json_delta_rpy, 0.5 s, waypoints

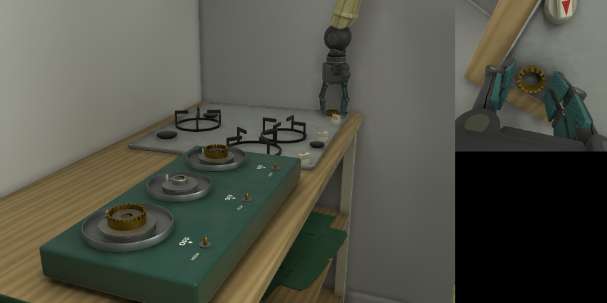R 402 -737 34, 0 -6 -100, 100 8 -1, 54. Camera 545 884 417, 13 -94 -32, -99 -13 -1

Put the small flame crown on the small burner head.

{"arm": {"position": {"x": 0.1, "y": -0.4, "z": 0.3}, "rotation": {"roll": 0.5, "pitch": -0.2, "yaw": 0.0}, "grip": 0.26}}
